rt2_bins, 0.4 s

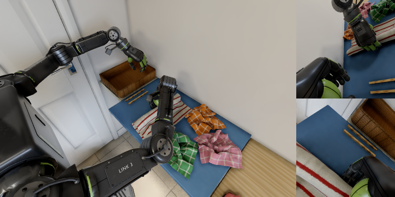R 559 -25 32, 1 -23 -97, -1 97 -23, 39, tips 17 9 125, 21 64 126, 4 62 127, -13 59 122, -27 57 110. L 608 179 180, 15 8 -99, -42 91 1, 31, tips 15 -24 124, 21 -69 125, 4 -69 126, -12 -70 122, -27 -71 109. Base. Camera 192 -406 669, 44 54 -72, 74 -67 -4

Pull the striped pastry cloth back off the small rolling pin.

0 128 136 142 160 129 127 253 127 124 130 128 129 130 128 127 129 127 129 128 128 125 128 128 128 128 128 128 128 173 128 128 128 128 128 128 128 128 128 128 128 128 128 128 128 128 128 128
